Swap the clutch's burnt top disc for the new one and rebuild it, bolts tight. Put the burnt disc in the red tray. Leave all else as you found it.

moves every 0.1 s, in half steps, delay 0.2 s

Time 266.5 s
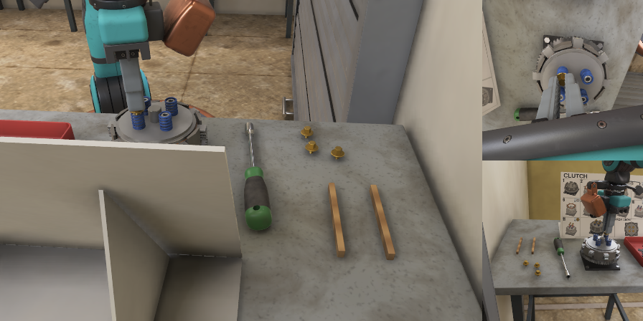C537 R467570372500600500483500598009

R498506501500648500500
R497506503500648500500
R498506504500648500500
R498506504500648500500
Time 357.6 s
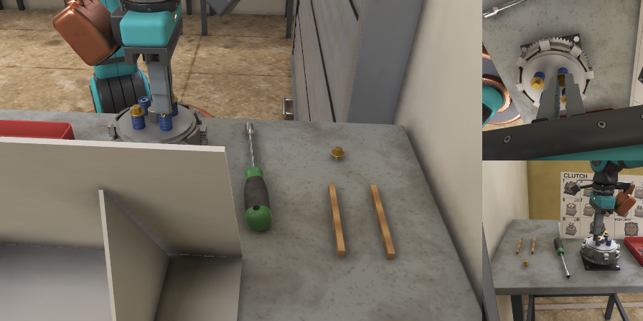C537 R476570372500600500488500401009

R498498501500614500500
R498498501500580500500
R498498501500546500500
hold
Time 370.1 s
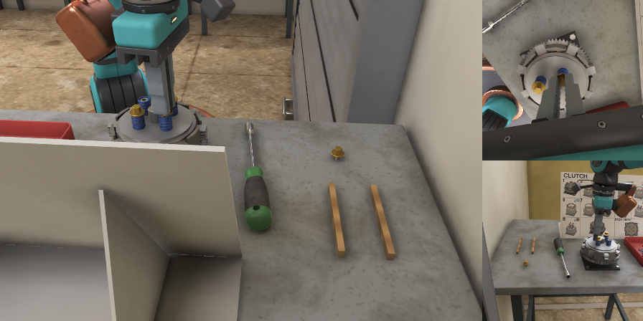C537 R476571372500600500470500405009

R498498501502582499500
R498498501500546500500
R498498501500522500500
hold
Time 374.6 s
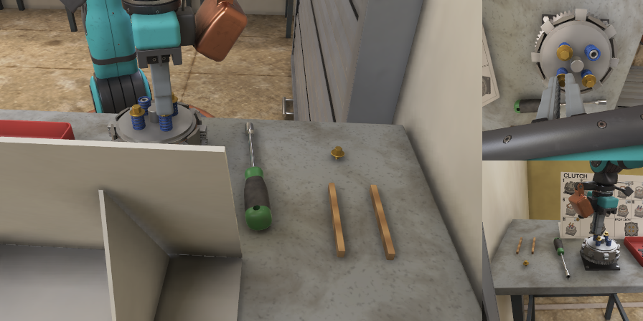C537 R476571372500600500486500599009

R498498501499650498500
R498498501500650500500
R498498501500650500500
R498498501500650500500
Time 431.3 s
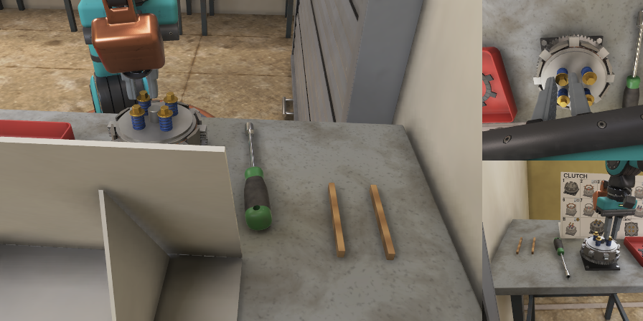C537 R468571381500600500599500513017

R498498501500350500500
R498498501499350498500
R498498501499350498500
R498498501500350500500
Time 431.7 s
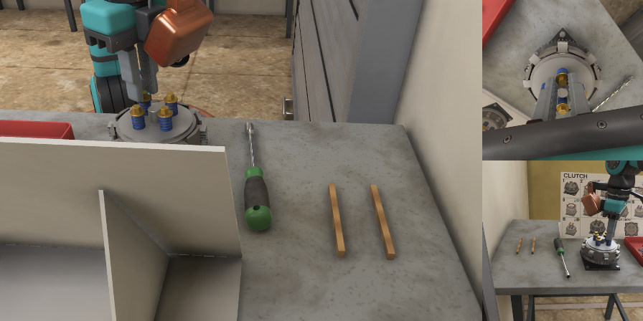C537 R468571381500600500558500581017

R498498501500350500500
R498498501500350500500
R500498503500350500500
R500498503500368500500
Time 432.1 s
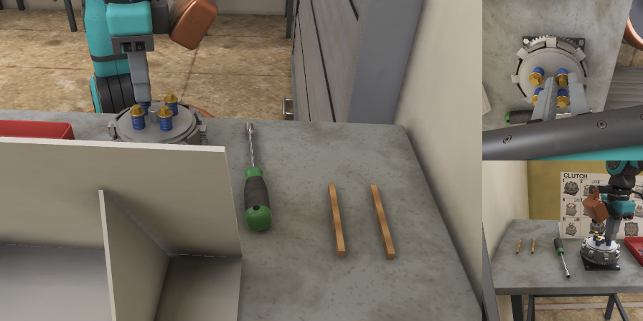C537 R468571381500600500470500596017

R500498503500400500500
R498498501500436500500
hold
hold
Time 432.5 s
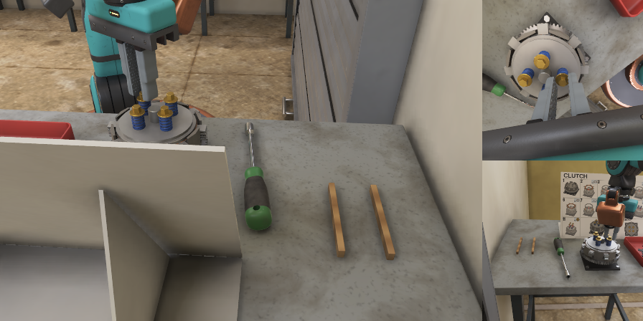C537 R468571381500600500417500556017

hold
R500498503500498500483
hold
hold
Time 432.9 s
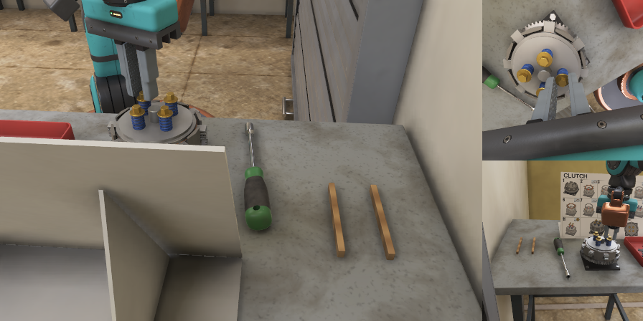C537 R468571381500600500412500547014

hold
R498498501500514500500
R498498501500536500500
R498498501500568500500
R498498501500600500500
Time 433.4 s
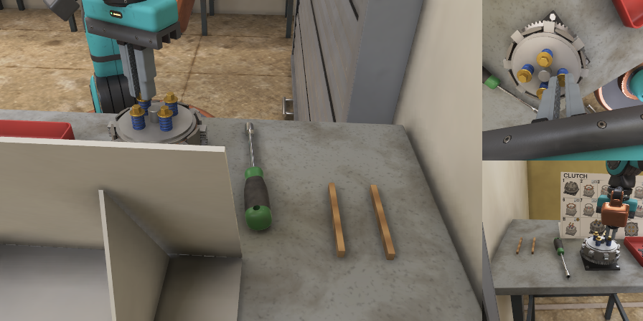C537 R468571381500600500413500550009

R500498503500626500500
R500498503500640500500
R500498503500644500500
R500498503500646500500
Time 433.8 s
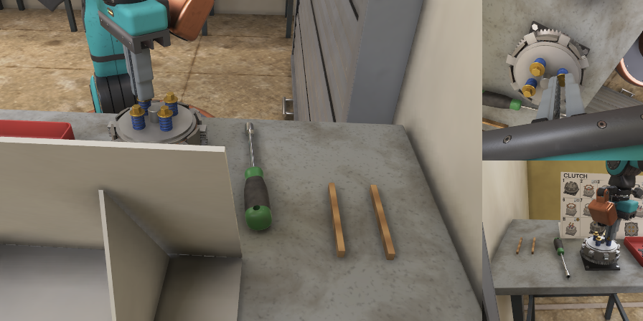C537 R468571381500600500451500587009

R498498501500648500500
R498498501500648500500
R498498501500648500500
R500498500500648500500
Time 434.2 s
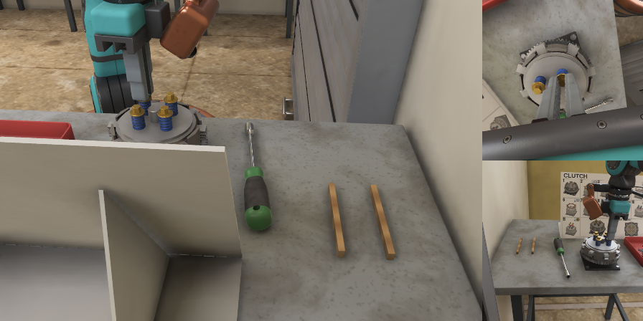C537 R468571381500600500519500598009

R500498500500648500500
R500498500500648500500
R500498500498648501500
R500498500498648501500
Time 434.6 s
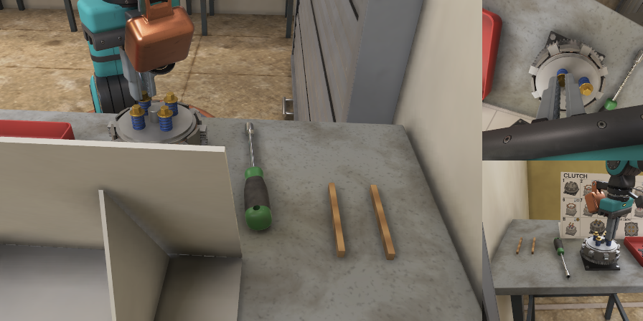C537 R468571382500600501589499546009

R498498501498648501500
R498498501498648501500
R498498501498648501500
R498498501500648500500
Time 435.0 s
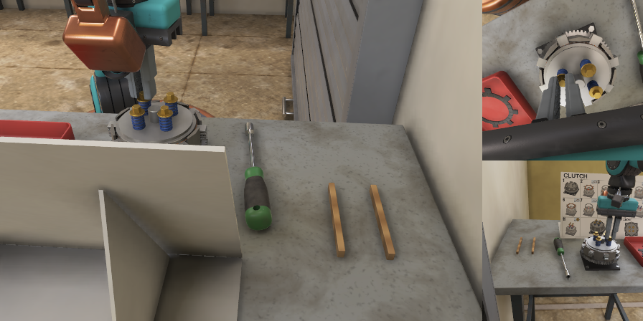C537 R468571382500600500595500467009

R498498501500648500500
R498498501500648500500
R498498501500638500500
R498498501500620500500
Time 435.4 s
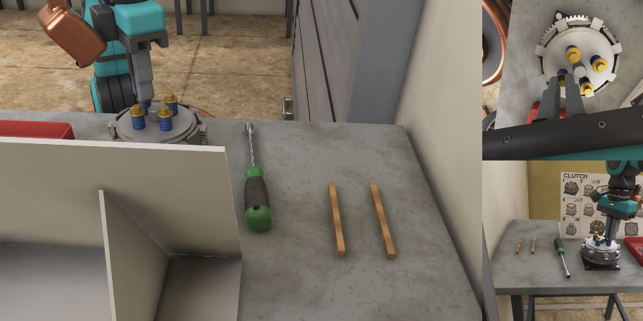C537 R468571381501600500542500409009

R498498501500604500500
R498498501500592500500
R498498501500588500500
R498498501500586500500
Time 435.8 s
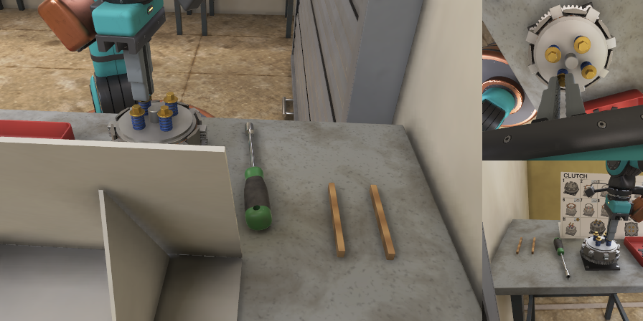C537 R468571381500600500478500402009

R498498501502572499500
R498498501502548499500
hold
hold
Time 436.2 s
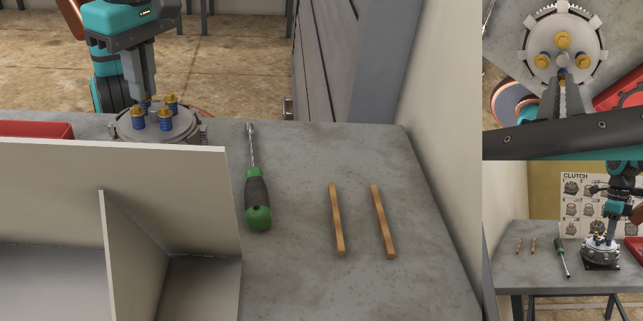C537 R468571381500600500439500421009

hold
hold
hold
R498498501500502500515
hold
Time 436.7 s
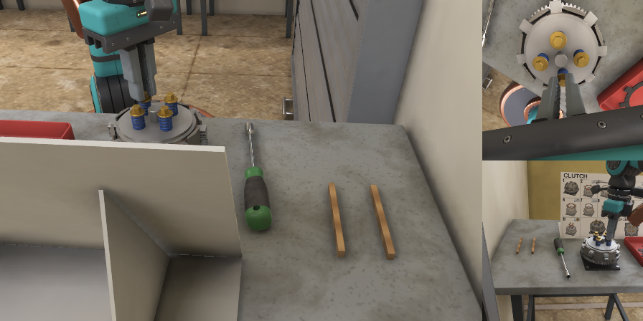C537 R468571381501600500434500425010

hold
hold
R498490501500494500500
R498480501500482500500
R499472498500456500500
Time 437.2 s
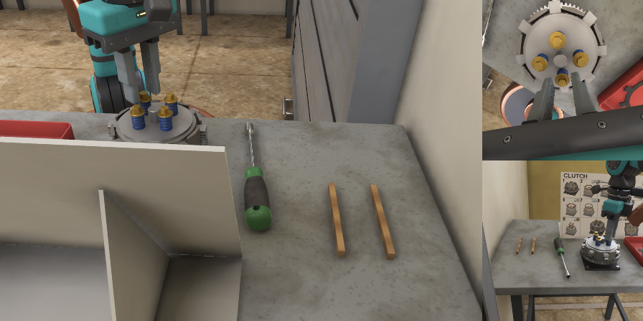C537 R468571381501600500433500425025

R499474493498424501500
R498482486498396501500
R498488480500380500500
R499492477500372500500
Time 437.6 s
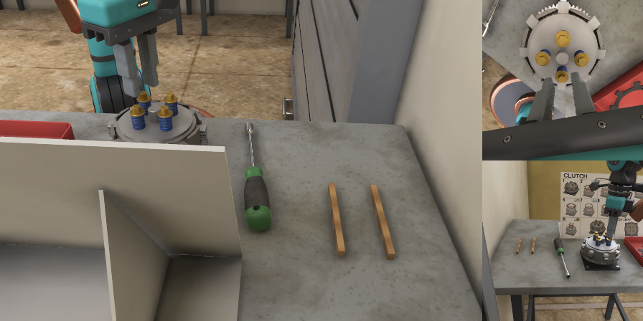C537 R468569381500600500444500417025

R497494476500370500500
R497498476500370500500
R497500476499370498500
R497504479499370498500
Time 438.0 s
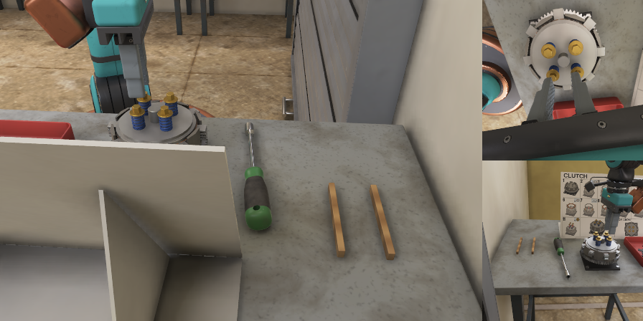C537 R468567377500600500514500401025

R497508481499370498500
R498514486497390500500
R499522493498428501500
R499522498498462501500
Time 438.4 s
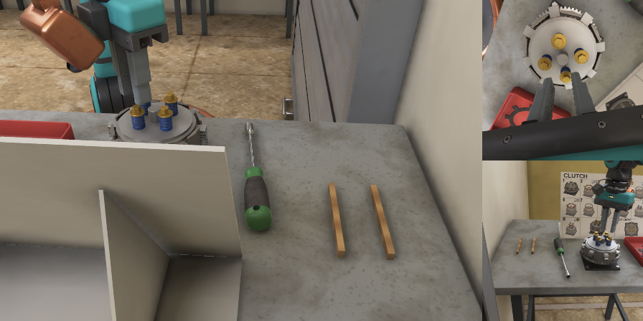C537 R467568373500600501575500434025

R498514501500486500500
hold
hold
hold
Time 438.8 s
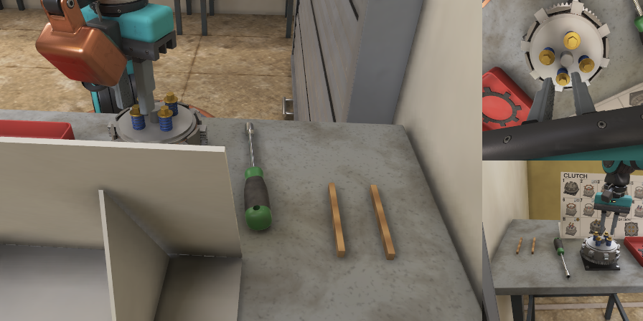C537 R467571372500600500592500461025

R500498500500500500476
hold
hold
R498498501
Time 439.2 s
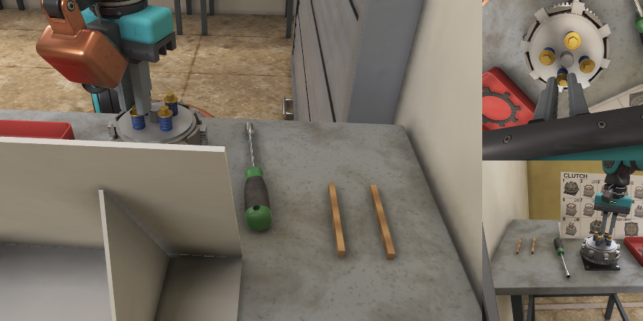C537 R467571372500600500592500461014

R498498501500504500500
R498498501500524500500
R498498501500544500500
R498498501500548500500
R498498501500544500500
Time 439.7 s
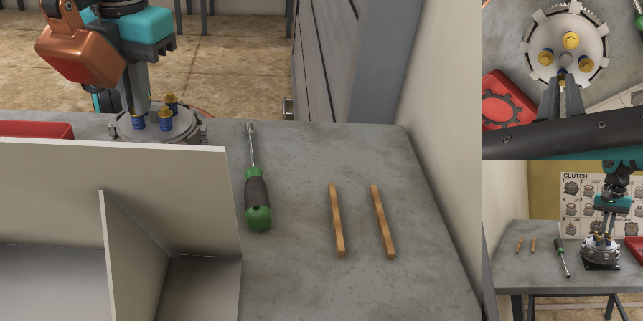C537 R467571372500600500589500455009

R498498501500552500500
R498498501500564500500
R498498501500576500500
R498498501500582500500
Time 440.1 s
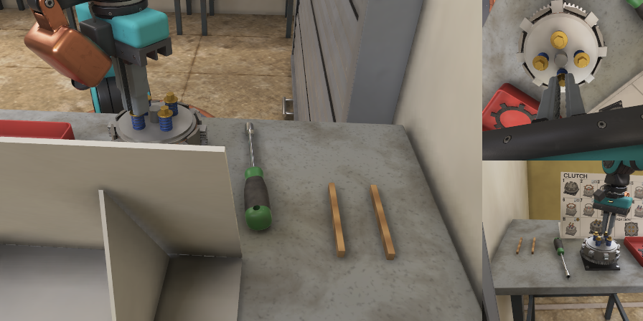C537 R467571372500600500577500436009

R498498501500584500500
R498498501500582500500
R500498503498560501500
hold
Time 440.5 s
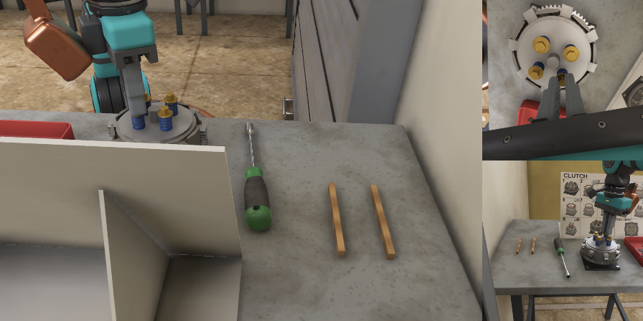C537 R467571372501600500539500408009

hold
R500498503500506500500
hold
hold
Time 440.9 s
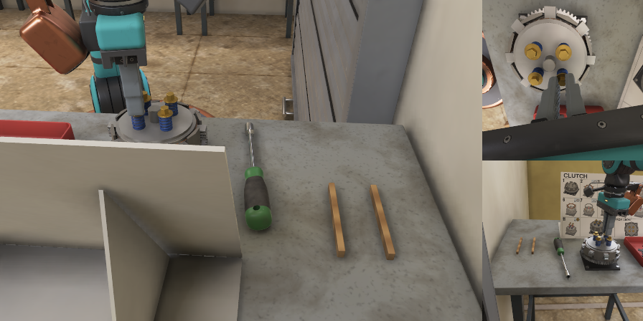C537 R467571372500600500520500402010

R498498501502502499515
hold
hold
R500498503500500500500
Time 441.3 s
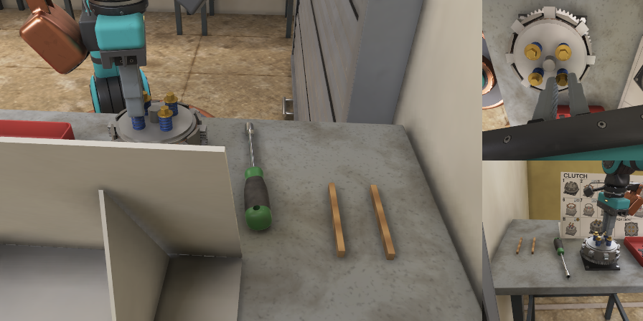C537 R467571372500600500519500402025

R500496503500498500500
R504482505500488500500
R511470512500474500500
R528468526500446500500
R544478541499418498500
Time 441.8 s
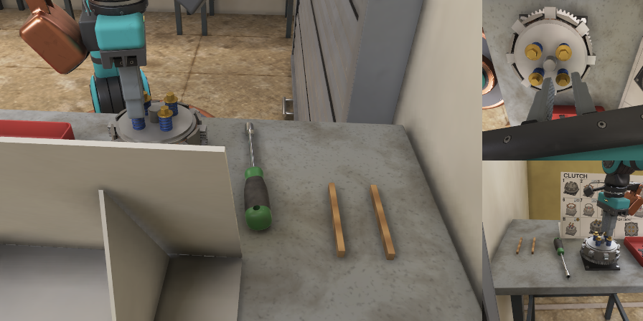C537 R467571372500600500520500402025

R549494547499406498500
R545508545499412498500
R531518532500438500500
R517524517
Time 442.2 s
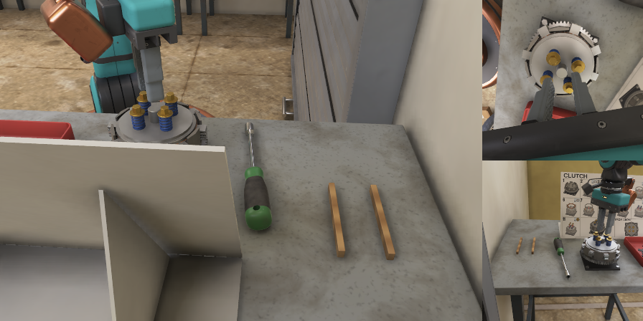C537 R473568377500600500554500416025

R507520508500486500500
hold
hold
hold
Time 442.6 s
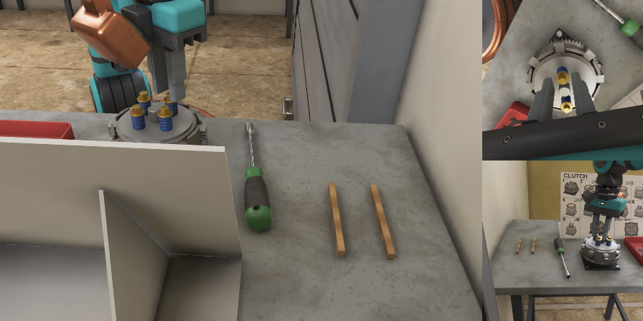C537 R477571381500600500574500433025

hold
R498498501500500500475
hold
hold
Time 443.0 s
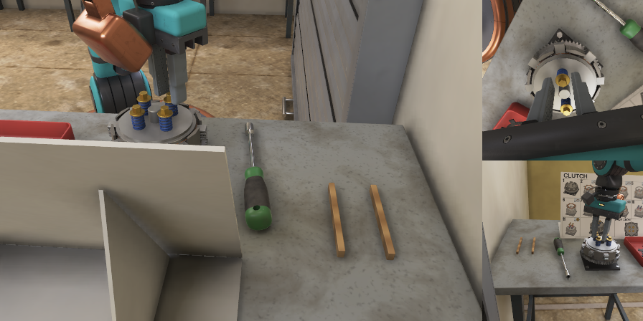C537 R477572381500600500574500433025

hold
R498498501500512500500
R498498501500532500500
R498498501500550500500
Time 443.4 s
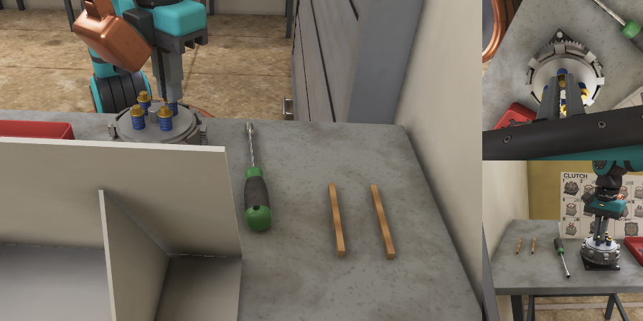C537 R477572381500600500574500433009

R498498501500562500500
R498498501500566500500
R498498501500568500500
R498498501500558500500
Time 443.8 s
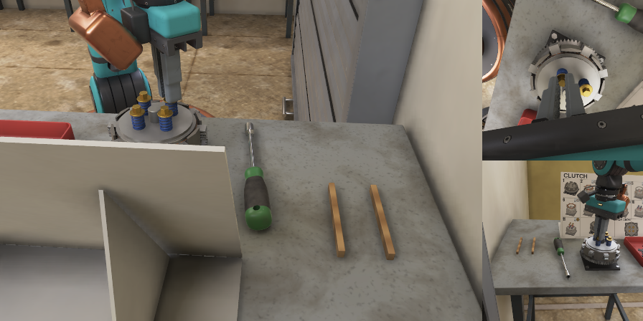C537 R477572381500600500555500417009

hold
hold
hold
hold
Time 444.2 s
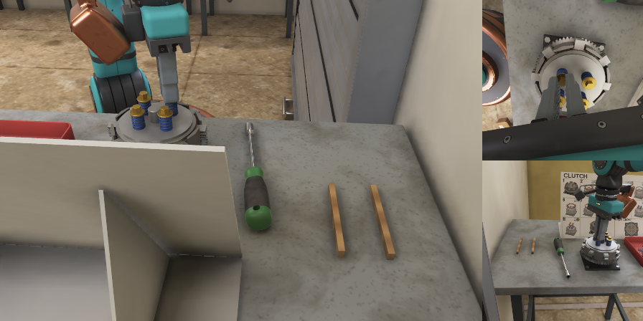C537 R477572381500600500530500405010

hold
R500498503499502498515
hold
hold
hold
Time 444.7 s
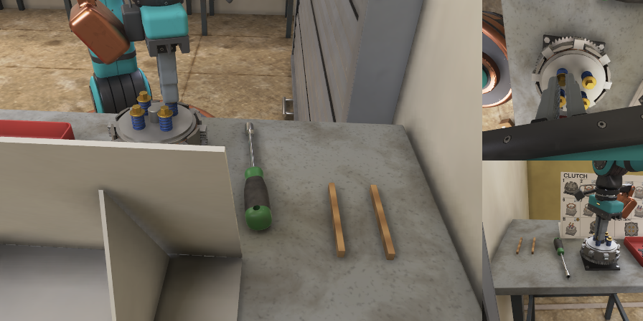C537 R477572381500600500528500404015

R498494501
R498478501
R498458501
R498428504
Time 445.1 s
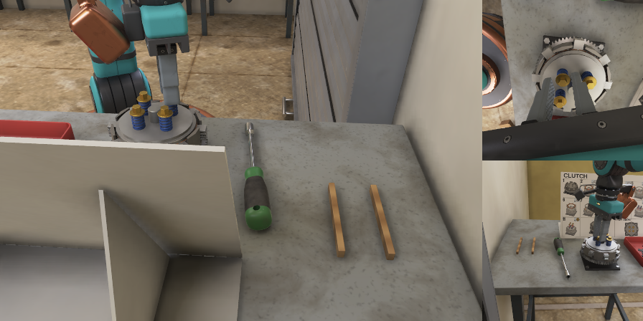C537 R477571381501600500528500404025

R497406505
R493390514
R490384525
R483392541
